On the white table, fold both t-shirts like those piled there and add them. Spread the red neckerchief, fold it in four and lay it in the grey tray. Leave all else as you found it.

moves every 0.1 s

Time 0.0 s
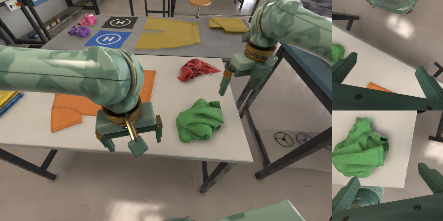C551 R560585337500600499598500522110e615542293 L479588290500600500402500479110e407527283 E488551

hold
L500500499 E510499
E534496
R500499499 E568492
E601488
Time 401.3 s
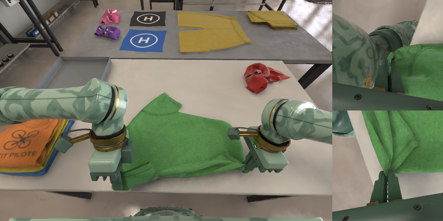C555 R562617276500598480500520598004e628559257 L470599260500587451500549587003e398561289 E500554

L501495505
L502491510501500500500
L502490512502500500500
L502490512503500500500
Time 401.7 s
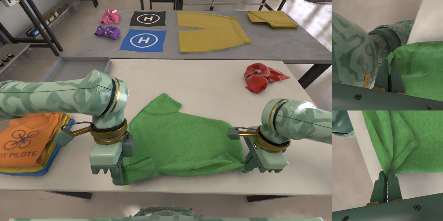C555 R562617276500598480500520598004e627559257 L470596264500588452500548588003e399558290 E500554

L503491513
L503491514502499500500
L503492515503499500500
L503493515503500500500
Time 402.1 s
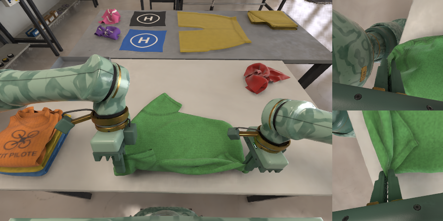C555 R562617276500598480500520598004e627559257 L471593270500589455499545589003e400553292 E500554

L504495515503500500500e505497504
L504496516503500500500
L504498516
L505500516502500500500
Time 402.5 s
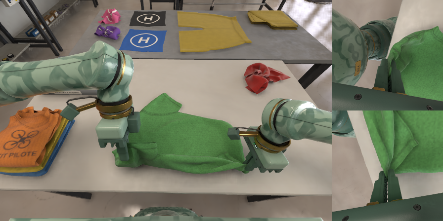C555 R562617276500598480500520598004e628559257 L473591277500591458499542591003e402551294 E500554

L505502517501501499500
L505504518
L506506518
L507508518501501500500
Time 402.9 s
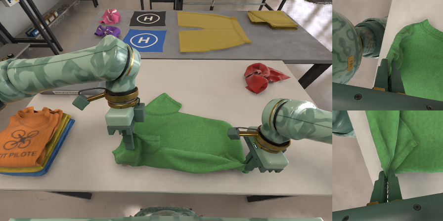C555 R562617276500598480500520598004e628559257 L475592283500591459500541591003e404552295 E500554

L507509518
L506510518
L506510517500501499500e509511501
L506511516
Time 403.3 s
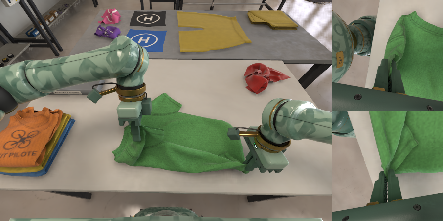C555 R562617276500598480500520598004e628559257 L478597292500591459502541591003e409555296 E500554

L506511515
L505511515
L505511514500501499500
L504512512
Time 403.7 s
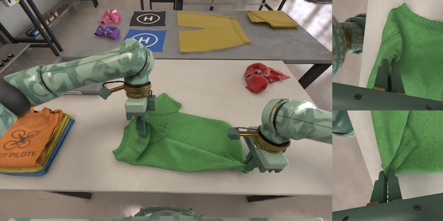C555 R562617276500598480500520598004e628559257 L481602298500591458503542591003e413558297 E500554

L504512511500501499500
L504512511500501499500
L504514511500501499500
L503514510500501500500
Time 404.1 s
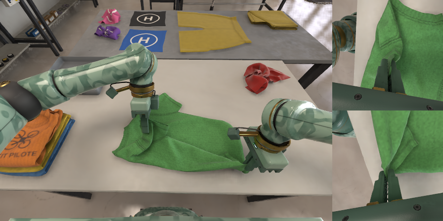C555 R562617276500598480500520598004e627559257 L482607303501591458505542591003e416562297 E500554

L503514509500501500500
L503514508499501499500
L503514508
L502515508500501500500
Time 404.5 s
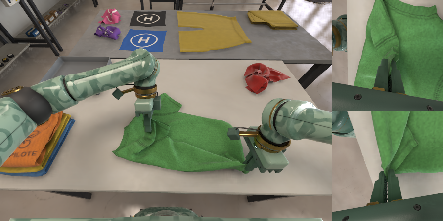C555 R562617276500598480500520598004e628559257 L484614307501590456506543590003e420566297 E500554

L502514507500501500500e508512497
L502514506
L502513505500501499500
L501512504
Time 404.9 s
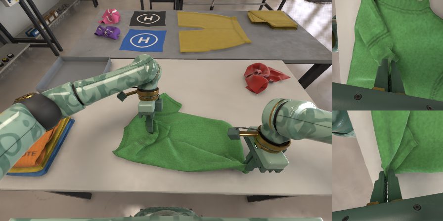C555 R562617276500598480500520598004e628559257 L484620310500590456508544590003e423570295 E500554

L501507502
hold
L500500500
hold
L499499499
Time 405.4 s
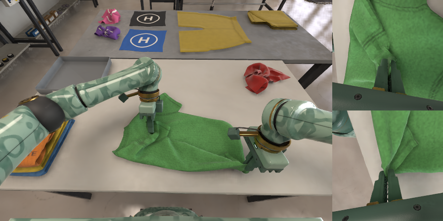C555 R562617276500598480500520598004e628559257 L485622311500590456508543590003e424571295 E500554

L499493497
L498487495
L498483494500499501500
L498483493
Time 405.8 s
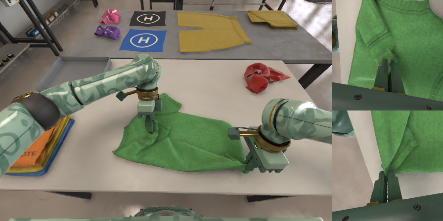C555 R562617276500598480500520598004e628559257 L484617309500590457507543590003e422568296 E500554

L497483493
L497483492500500500500
L497483491
L496483490500499501500
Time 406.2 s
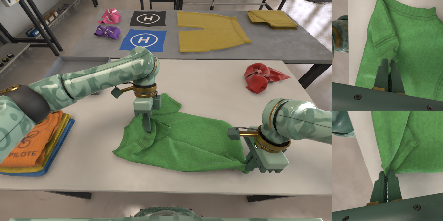C555 R562617276500598480500520598004e628559257 L483610306500590457507543590003e418564297 E500554

L496483489
L495484488501499500500
L495485488501499500500e491493499
L495485487e492493499
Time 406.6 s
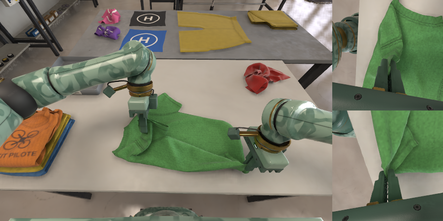C555 R562617276500598480500520598004e628559257 L481604301500591459505541591003e414559297 E500554

L495486487500499501500e492492499
L495487486
L494489485
L494489484500499501500
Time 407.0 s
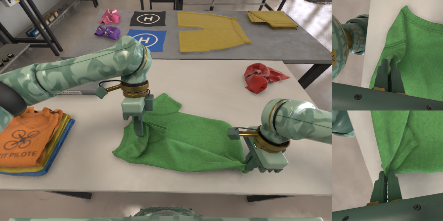C555 R562617276500598480500520598004e627559257 L479599296500591459504541591003e410557297 E500554

L493489482
L492490481
L491491479
L491490478499499500500
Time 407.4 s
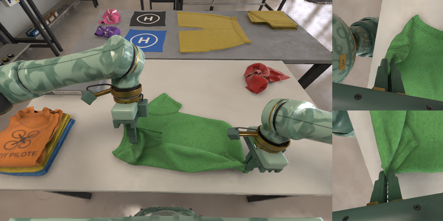C555 R562617276500598480500520598004e627559257 L476595288500591460502540591003e405553295 E500554

L491491478
L491493478499499501500
L491495478e491500495
L492496479
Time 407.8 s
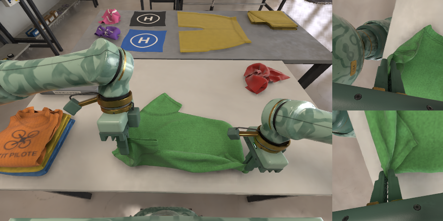C555 R562617276500598480500520598004e628559257 L472592279500591459501541591003e401552293 E500554

L492499479498499500500
L492501479497499500500
L492505479496500500500
L492509479495500500500
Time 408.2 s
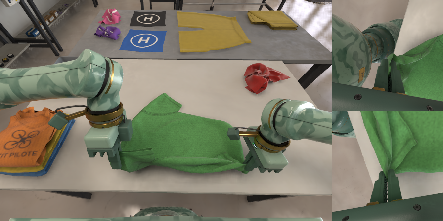C555 R562617276500598480500520598004e628559257 L468592270500590456500544590003e397553291 E500554

L492512480495500500500
L493513481496500500500
L493515483496500500500
L494516485496500500500
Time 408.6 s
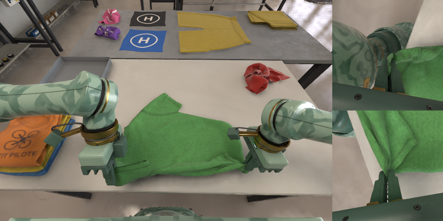C555 R562617276500598480500520598004e627559257 L465598262500587450500550587003e393559287 E500554

L495515488496500500500e496516490
L495514491497500500500e496515491
L495515494498500500500e496513491
L496515495498500500500e497511491
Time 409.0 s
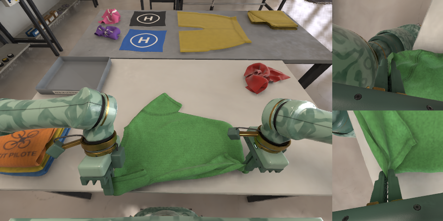C555 R562617276500598480500520598004e628559257 L463604258500584446500554584003e391564282 E500554

L496516495e497511490
L497516495499500500500
L497516496
L497516498499500500500
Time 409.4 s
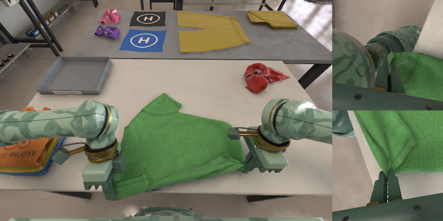C555 R562617276500598480500520598004e628559257 L462611256500583445500555583003e390569279 E500554

L498516498
L499515498499500501500
L499509499
L500503500500500500500
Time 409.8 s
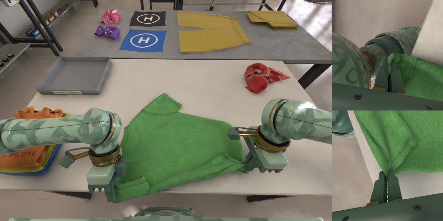C555 R562617276500598480500520598004e628559257 L461617256500583444500556583003e390573276 E500554

L500500500
hold
hold
hold
L501493503
